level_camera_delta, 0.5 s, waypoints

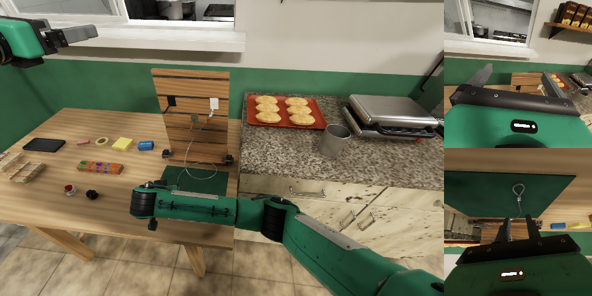R -193 610 411, 8 72 69, -99 13 -2, 34. L -313 85 435, 30 7 95, 95 3 -30, 110. Camera 677, 0 69 72, 100 0 0

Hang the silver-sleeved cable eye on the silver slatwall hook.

R490514495499516515500 L500500500
